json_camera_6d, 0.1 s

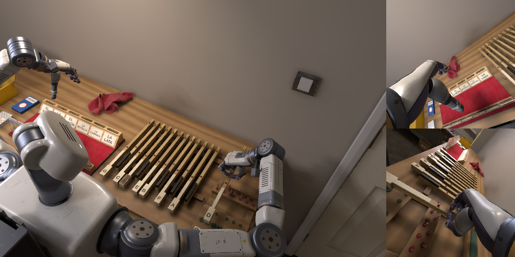R 141 187 1172, -14 73 66, -89 -39 24, 1, tips 18 34 106, 18 57 108, 7 44 69, -10 41 61, -21 40 56. L -474 -152 1118, -6 72 70, -46 60 -66, 96, tips 15 12 123, 21 -106 124, 4 -106 125, -13 -107 122, -28 -104 102. Base. Camera 1031, 6 -71 -70
{"right": {"position": [0.141, 0.187, 1.172], "rotation": [-0.438, 0.555, -0.707, -0.888, -0.392, 0.241], "gripper": 0.001, "thumb": [0.018, 0.034, 0.106], "index": [0.018, 0.057, 0.108], "middle": [0.007, 0.044, 0.069], "ring": [-0.010, 0.041, 0.061], "little": [-0.021, 0.040, 0.056]}, "left": {"position": [-0.474, -0.152, 1.118], "rotation": [0.886, 0.360, -0.292, -0.459, 0.599, -0.656], "gripper": 0.096, "thumb": [0.015, 0.012, 0.123], "index": [0.021, -0.106, 0.124], "middle": [0.004, -0.106, 0.125], "ring": [-0.013, -0.107, 0.122], "little": [-0.028, -0.104, 0.102]}, "base": [0.000, 0.000, 0.000]}

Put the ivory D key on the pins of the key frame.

{"right": {"position": [0.140, 0.188, 1.172], "rotation": [-0.438, 0.555, -0.707, -0.888, -0.392, 0.241], "gripper": 0.000, "thumb": [0.018, 0.036, 0.105], "index": [0.019, 0.054, 0.107], "middle": [0.007, 0.044, 0.069], "ring": [-0.010, 0.041, 0.062], "little": [-0.021, 0.040, 0.056]}, "left": {"position": [-0.475, -0.152, 1.118], "rotation": [0.886, 0.360, -0.292, -0.459, 0.599, -0.656], "gripper": 0.096, "thumb": [0.015, 0.012, 0.123], "index": [0.021, -0.106, 0.124], "middle": [0.004, -0.106, 0.125], "ring": [-0.013, -0.107, 0.122], "little": [-0.028, -0.104, 0.102]}, "base": [0.000, 0.000, 0.000]}
